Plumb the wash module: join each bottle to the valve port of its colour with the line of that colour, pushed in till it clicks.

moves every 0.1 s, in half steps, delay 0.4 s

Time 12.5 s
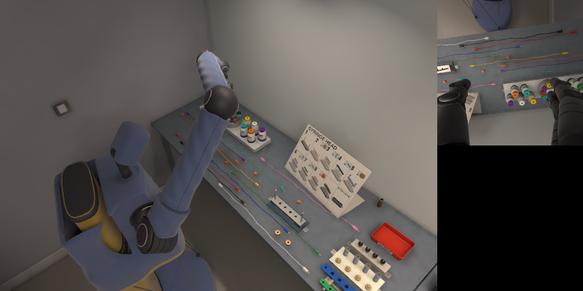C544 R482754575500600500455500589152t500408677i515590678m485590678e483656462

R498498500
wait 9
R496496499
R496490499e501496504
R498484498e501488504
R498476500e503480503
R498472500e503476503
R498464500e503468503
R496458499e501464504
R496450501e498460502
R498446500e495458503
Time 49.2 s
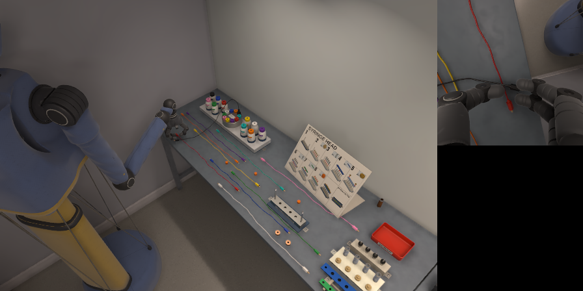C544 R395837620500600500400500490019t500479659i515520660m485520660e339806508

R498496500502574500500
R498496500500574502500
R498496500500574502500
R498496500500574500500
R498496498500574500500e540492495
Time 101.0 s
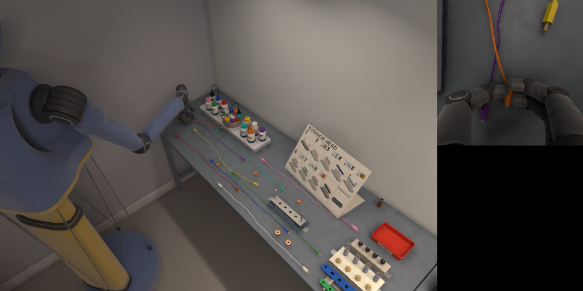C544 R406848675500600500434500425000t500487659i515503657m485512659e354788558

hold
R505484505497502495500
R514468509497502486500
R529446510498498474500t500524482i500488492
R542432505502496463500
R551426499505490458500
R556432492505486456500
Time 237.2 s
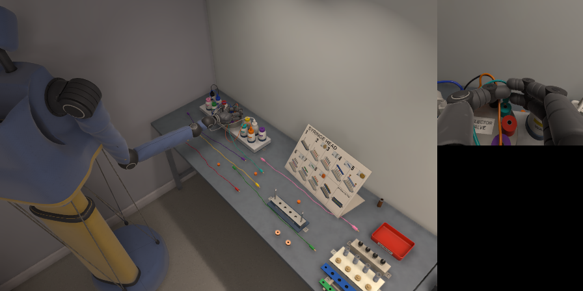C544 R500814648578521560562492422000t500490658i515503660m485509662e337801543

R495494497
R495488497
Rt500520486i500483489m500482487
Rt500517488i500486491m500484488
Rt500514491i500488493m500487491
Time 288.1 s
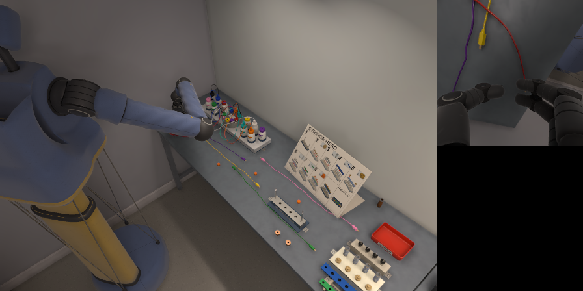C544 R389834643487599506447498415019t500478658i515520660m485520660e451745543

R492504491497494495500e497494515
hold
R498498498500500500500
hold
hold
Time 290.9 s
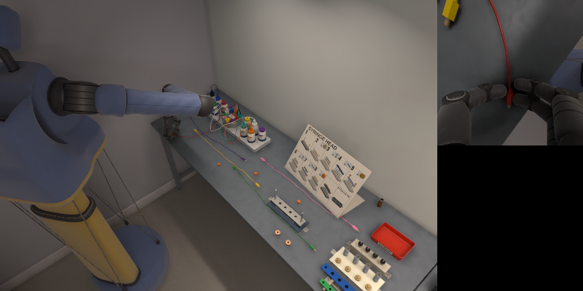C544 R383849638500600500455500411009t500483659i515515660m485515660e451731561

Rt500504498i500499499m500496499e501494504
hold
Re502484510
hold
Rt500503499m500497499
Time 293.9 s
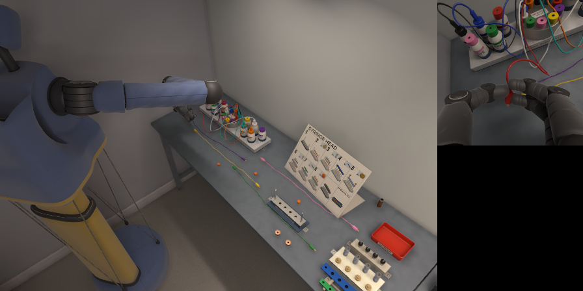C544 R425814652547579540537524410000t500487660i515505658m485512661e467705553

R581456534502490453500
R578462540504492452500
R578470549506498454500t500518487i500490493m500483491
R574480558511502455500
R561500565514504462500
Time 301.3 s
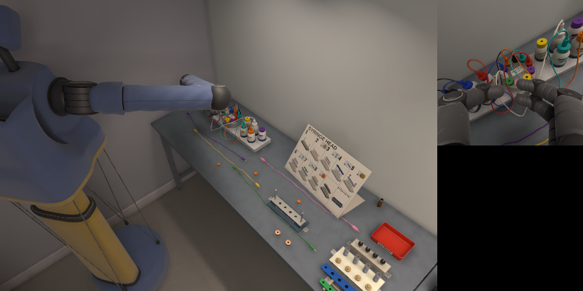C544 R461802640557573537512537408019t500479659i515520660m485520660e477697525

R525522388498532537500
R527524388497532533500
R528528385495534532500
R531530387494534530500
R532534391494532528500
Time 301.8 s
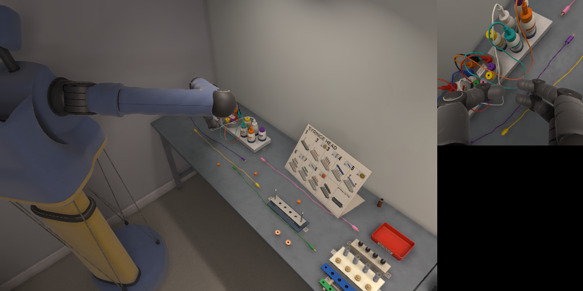C544 R467807611537590525474536410019t500479659i515520660m485520660e481685499

R534538390493530526500
R536542392491530523500
R535546396490530521500
R536550402492526518500
R536552410491522514500
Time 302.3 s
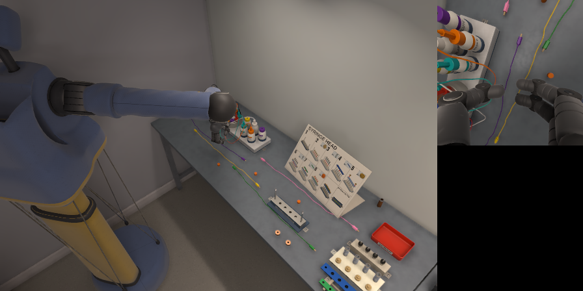C544 R475817580518598512440520422019t500479659i515520660m485520660e480674480

R531552426492518512500
R523548446494512510500
R517538466
R510528481498502502500
R502514491500500502500
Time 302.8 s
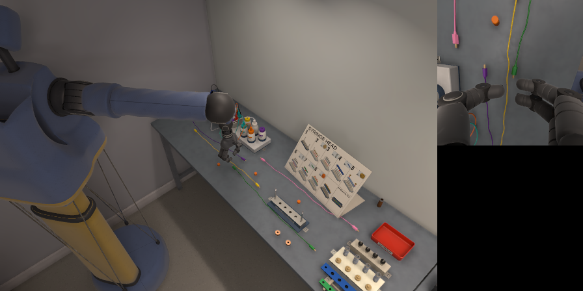C544 R485831556503600501422503437019t500479659i515520660m485520660e479670475

hold
hold
hold
R498498498
hold
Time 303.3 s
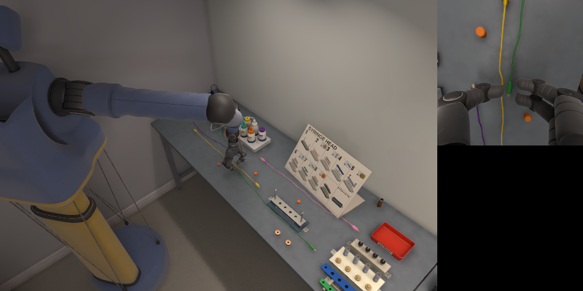C544 R488839550500600500421500439019t500479659i515520660m485520660e479672476

hold
hold
R498514498500506500500
R498532498500512500500
R496538501500510500500
R498534500500506500500
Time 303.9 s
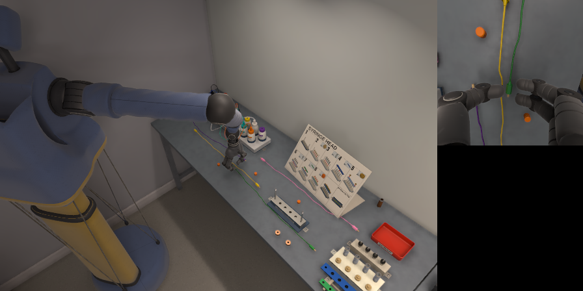C544 R488839550500600500421500439019t500479659i515520660m485520660e479673476

R498524498
R498516498
hold
hold
Rt500503501i500496500m500496500
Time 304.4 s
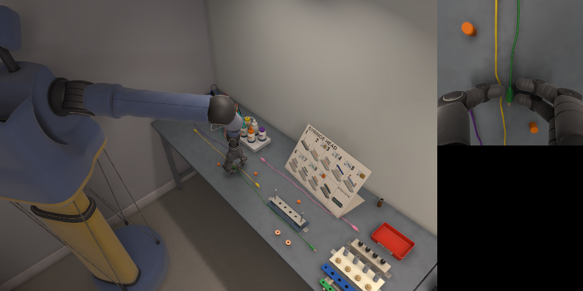C544 R488848550499600499417499445019t500479659i515520660m485520660e480678480

R498500498t500504501i500495500m500495500
Ri500495500m500495500
Rt500498501i500495500m500495500
Ri500495500m500495500
Ri500495500m500495500
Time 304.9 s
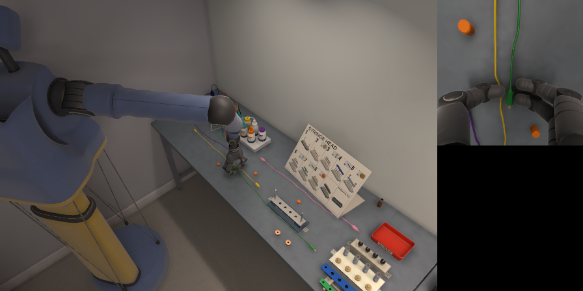C544 R488849551500600500417500445014t500481658i515517660m485517660e480679480

Rt500498501i500495500m500495500
Ri500495500m500498500
Ri500495500m500501500
Ri500495500
Rt500503500i500498499m500497499
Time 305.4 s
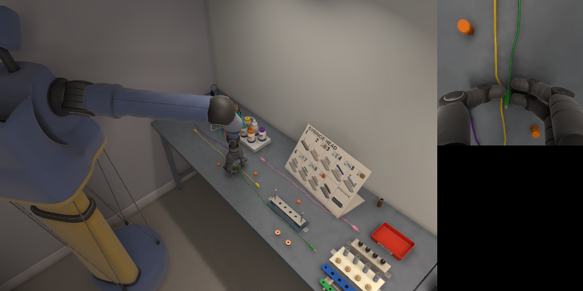C544 R488849551500600500417500445007t500481657i515510660m485510660e480679480

Rt500504500
Ri500499499m500495499
Rt500504499i500498498m500495498
Rt500505499i500497498m500494498
Rm500494497
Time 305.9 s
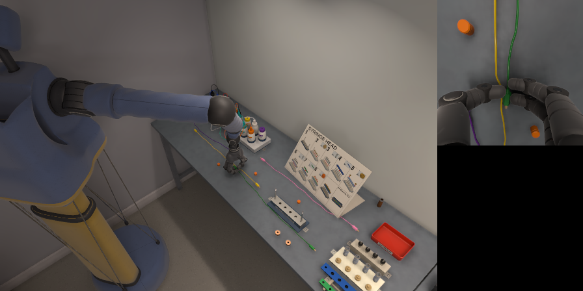C544 R488849551500600500417500445004t500482657i515505660m485510660e480679480

Rt500506498i500497498
hold
Rt500507497i500496498m500493497
hold
Rt500508497i500496498m500492496
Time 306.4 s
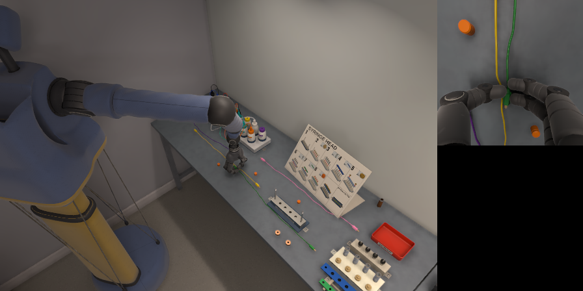C544 R488849551500600500417500445003t500482658i515505659m485510661e480679480

hold
Rt500509496i500495497m500491496
hold
Rt500510495i500494497m500490495
hold
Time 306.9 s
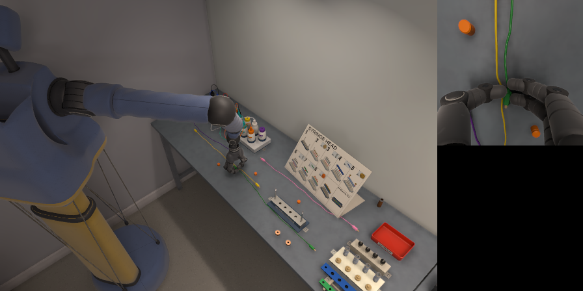C544 R488849551500600500417500445002t500483658i515504659m485510661e480679480

hold
Rt500511494i500494496m500488494
hold
R496498499500500500500t500512494i500493496
R494484501502504500500
R493466508502510500500t500514492i500493495m500488494
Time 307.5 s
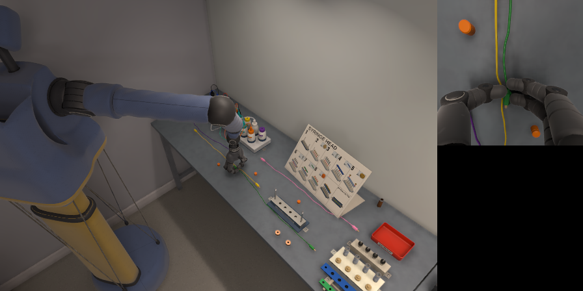C544 R488849551500600500417500445001t500483658i515502659m485510660e480679480

R493448524508522498500i500493495m500487494
R490438537512536497500t500515491i500492495
R489438543514544499500
R487446552518546500500t500516490i500492495m500485493
R489452552518548500500
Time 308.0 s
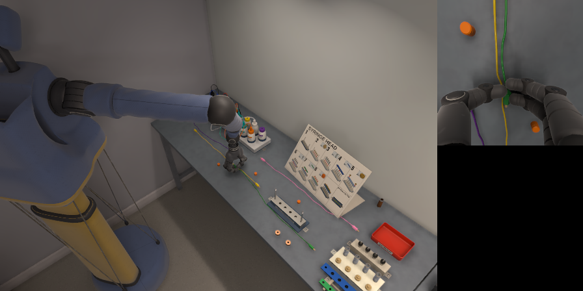C544 R488844552500600502414501450000t500483659i515501658m485509660e479675478

R489456552519548502500t500517489i500491494m500484492
R489458552521548504500
R488460550522548506500t500518488i500491494m500484491
R488462548522548508500
R488466548523546509500t500519488i500490494m500483491
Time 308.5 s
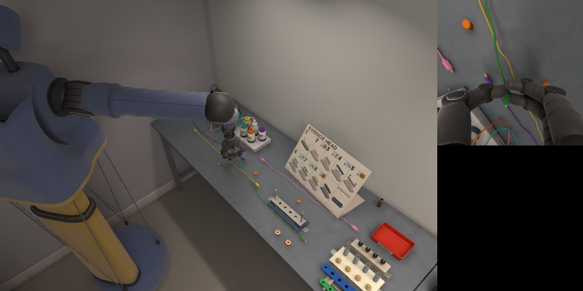C544 R485830566505599516401506491000t500483660i515500658m485509661e479668473

R490468547521546512500
R488468548521546512500t500520486i500489492m500482490
R488468550523546511500
R490468547525544513500t500521485m500481489
R489470545526542515500
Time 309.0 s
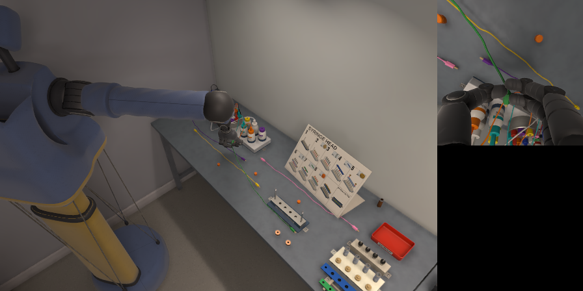C544 R483821580509594532407497535000t500484660i515500659m485509661e478666471

R489472545524542517500t500522485i500488491m500480489
R490474547525542519500
R490474547527542519500t500523484m500479488
R489474545527540521500
R489474545527540523500t500524483i500487490m500478487
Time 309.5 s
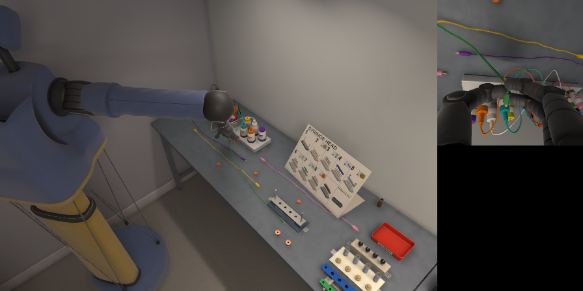C544 R480812595514587548434472570000t500484660i515499659m485509661e478665471

R489476545525538523500
R489478543525536523500
R491478543528536527500
R491480543528536527500
R491480545529534529500
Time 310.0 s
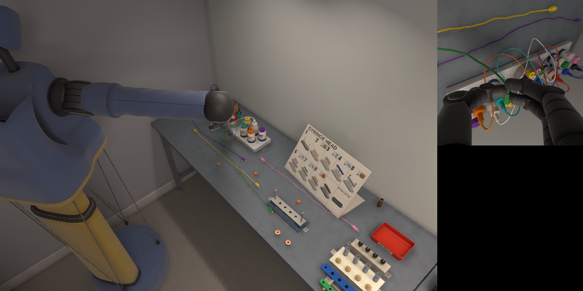C544 R478806607517578560469447579000t500484661i515499659m485509661e479668472

R491480545529532529500
R493482542529532529500
R491482543531532530500
R489484543531530532500
R490484541532526534500e504528528
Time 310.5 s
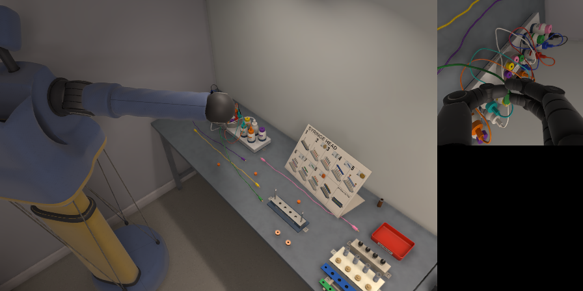C544 R476801620520567572511426566000t500484661i515499659m485509661e479672476

R492486541530526534500
R493486544533528538500
R492490541532524536500
R492494537532520534500
R492494537532520536500
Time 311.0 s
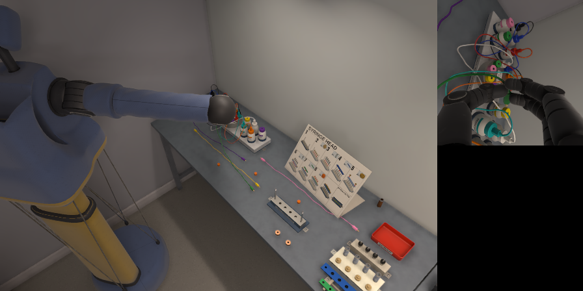C544 R475797633524551582552422534000t500484661i515499659m485509661e480679482

R492496537533520538500
R495500536531518538500
R495504536531516538500
R495510534533514538500e491552543
R495518532533512538500
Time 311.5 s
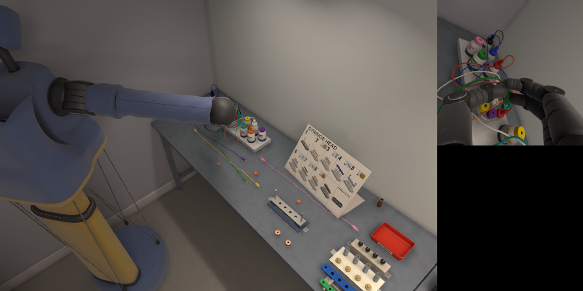C544 R474796643526537589579439502000t500484661i515499659m485509661e479690491

R496526528530510534500
R496536521525508529500
R497542513519506522500
R497548507514504515500
R498540502508502509500
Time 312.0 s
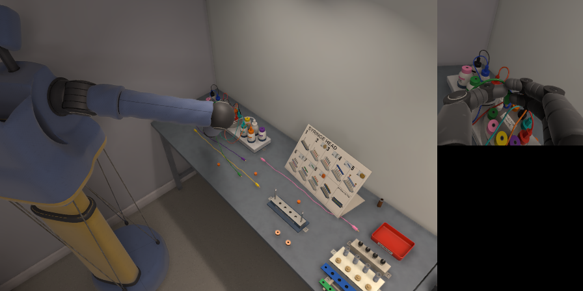C544 R473799653528520594594475477000t500484661i515499659m485509661e477705502

R498528500
R498512500
hold
hold
hold
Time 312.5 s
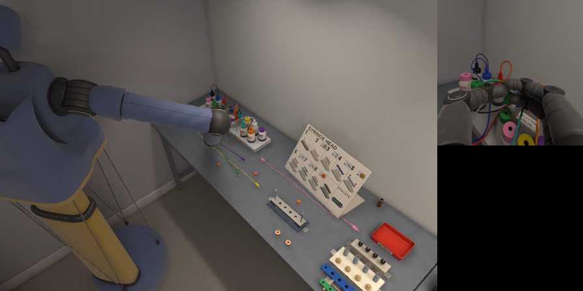C544 R474811656528512595596495472000t500484661i515499659m485509661e472717507

hold
hold
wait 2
R500494498
hold
hold
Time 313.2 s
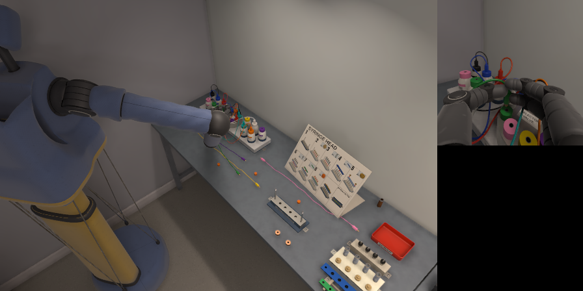C544 R473812656529512595596494472000t500484661i515499659m485509661e472718508

hold
R498498498
R497500497502500500500
R499502496
R500504498
R500504498e497508513
R498506498
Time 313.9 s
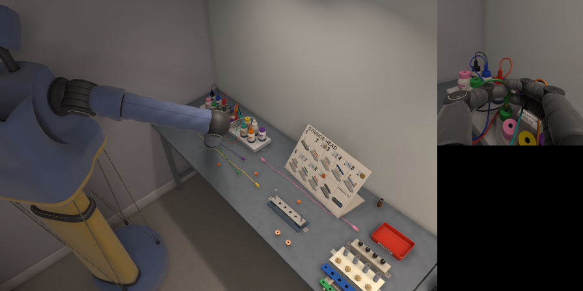C544 R474812656529512595596494472000t500484661i515499659m485509661e472718508

R498506498
R496508499
R498508498
R498508498
R498510498
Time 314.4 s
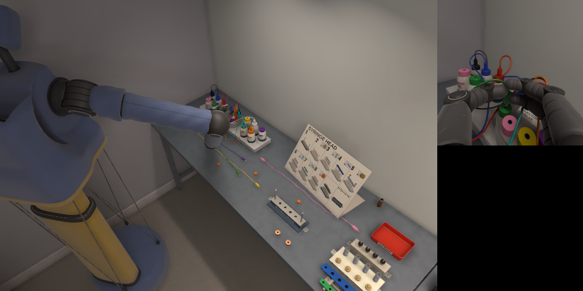C544 R474815656528511595596494472000t500484661i515499659m485509661e471719509

R498514498
R498516498500500500500
R498518498
R496520499
hold
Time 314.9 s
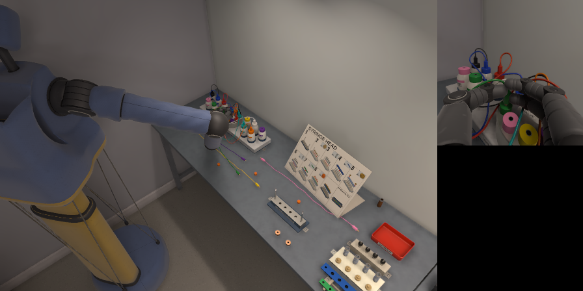C544 R474816656529511595596495472000t500484661i515499659m485509661e470721510

R498512498
hold
hold
R496504499t500523484i500488491m500479488
R494500499t500516489i500496495m500487493
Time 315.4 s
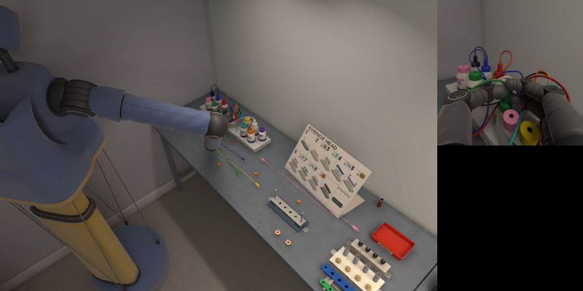C544 R474818656529511595596495472000t500484661i515499659m485509661e470722510

R494498499t500501496i500513500m500504498
Rt500496498i500519501m500509499
R494498499t500495499i500519502m500510499
Rt500495500i500510502m500508500
Rt500498500i500503501m500503501
Rm500500501
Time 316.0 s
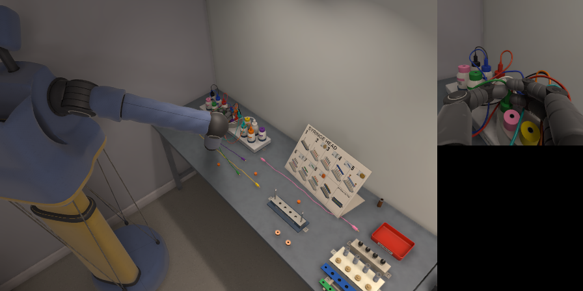C544 R474818656528511595596495472005t500484659i515509658m485513660e470722510

Rm500499500
hold
hold
R496488482501498506500t500499500i500501500m500501500
R493480459499496513500
R489474429490494512500e526436451
